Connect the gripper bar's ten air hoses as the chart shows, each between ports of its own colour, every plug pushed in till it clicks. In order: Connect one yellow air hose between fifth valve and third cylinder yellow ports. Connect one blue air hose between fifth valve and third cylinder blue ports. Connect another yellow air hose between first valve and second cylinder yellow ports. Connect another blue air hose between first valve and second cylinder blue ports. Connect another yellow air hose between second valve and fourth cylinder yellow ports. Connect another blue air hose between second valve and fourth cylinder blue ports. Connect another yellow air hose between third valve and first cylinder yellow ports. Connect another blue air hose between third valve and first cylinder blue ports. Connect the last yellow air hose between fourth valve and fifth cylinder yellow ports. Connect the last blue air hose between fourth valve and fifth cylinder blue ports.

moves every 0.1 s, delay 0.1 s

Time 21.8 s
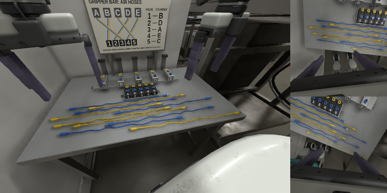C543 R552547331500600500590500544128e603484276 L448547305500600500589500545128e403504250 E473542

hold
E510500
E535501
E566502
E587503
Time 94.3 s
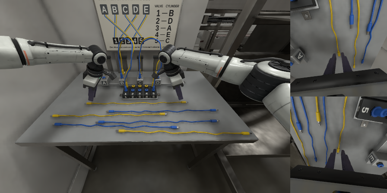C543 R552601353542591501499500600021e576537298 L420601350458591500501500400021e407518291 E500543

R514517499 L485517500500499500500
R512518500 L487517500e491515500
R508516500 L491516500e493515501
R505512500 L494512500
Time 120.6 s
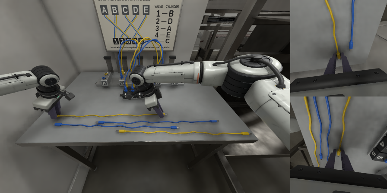C544 R522611330543590500499501600021e560533300 L378611328458591499501500400021e372534263 E500543

hold
R500500500500499500486 L500500500500500500487
hold
hold
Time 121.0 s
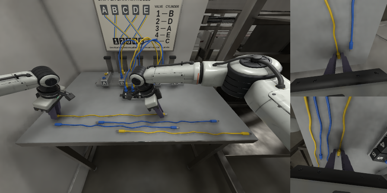C544 R522611330543590500498501600020e560533300 L378611327458591499501500400014e372534263 E500543

hold
hold
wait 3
R500495501500501502500 L500495501500500498500
R500489501501501504500 L501489502500499496500
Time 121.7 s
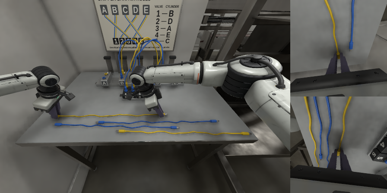C544 R522611330542591500498501600013e560533300 L378611327458591499501500400013e372534263 E500543

R499482503502502508500 L503483504501498492500
R499478505502504512500 L506478506502496488500
R500476507502508516500 L510476508503493484500
R501476508503511519500e539490491 L513476511504490482500
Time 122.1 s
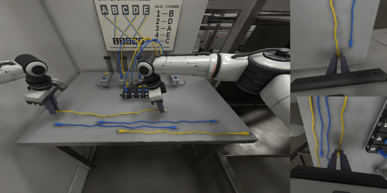C543 R522601332525597501506497600013e572529299 L381601330476597500508502400013e370532260 E500543

R500478509504513521500 L515478514504488480500
R500480510505515521500 L517480515505487479500
R501481511505516521500 L518481515505487480500
R501481510505515521500 L517481515505486480500e499497497
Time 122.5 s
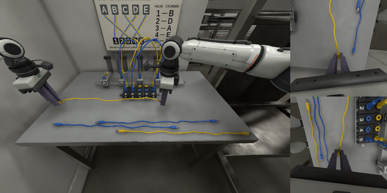C544 R522591336494600507529495596013e590528293 L388591336506600505528503404013e370532260 E500543

R500482510505515520500 L517482518507485480500
R498484512506516519500 L518484521508484481500
R495487513508517517500 L519488525508483484500
R493489514509517514500e519503487 L519489531510482486500
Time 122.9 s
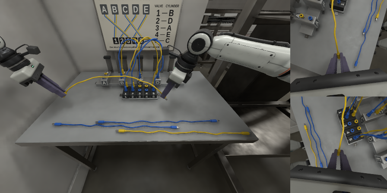C543 R522585341471594519550498587013e601530287 L395585344529594518548502413013e369531258 E500543

R491491515510518512500e514502490 L519491534511480487500
R490493515511519512500e509502493 L519493537512479488500
R489494515511519512500 L519494538512478489500
R489493515512519511500 L520493537512478489500
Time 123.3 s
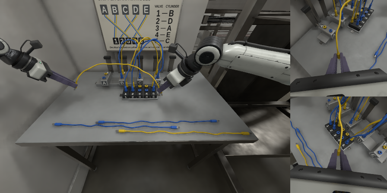C544 R517581348463581546575497566013e608532282 L405581362536581546576502436013e368534257 E500543

R484494513513518511500 L520493536513480490500
R478494512514518510500 L519493534515482491500
R472495510516517509500 L519494531517483491500
R468496508518517509500 L520494528519484492500
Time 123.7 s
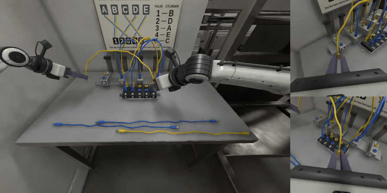C544 R508578353468563571590498543013e602536287 L413578377530563572592501461013e369536258 E500543

R470501507516516507500 L520496526516486494500e505501510
R474506507512515505500 L521498526512488496500e510506520
R478510511509515504500 L520499528510488497500
R481515516507514503500 L518502531507487498500
